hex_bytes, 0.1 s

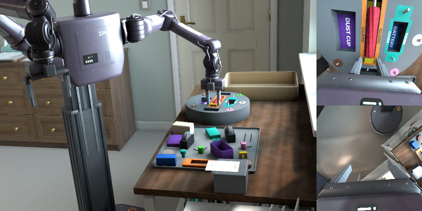R -379 378 1244, 0 100 0, 81 0 59, 110. L 220 688 1949, 0 100 0, 92 0 -38, 41. Base. Camera 778, -3 33 94, 100 9 0

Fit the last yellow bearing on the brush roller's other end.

8008008008008008000007B58227968017FF7F2A0A800800800
